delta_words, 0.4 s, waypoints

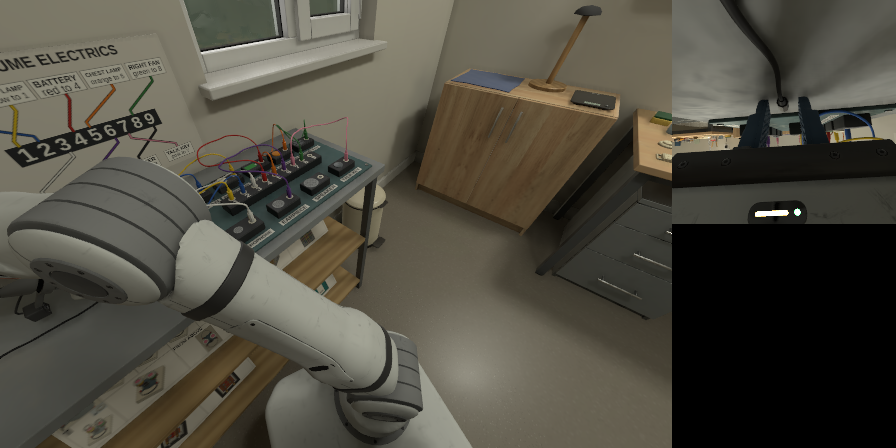R -398 429 304, 51 64 58, -75 -1 67, 30. Base. Camera 1245, 0 71 70, 100 0 0

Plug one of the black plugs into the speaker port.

R down 1 tipaway 0 close 29 B500500500
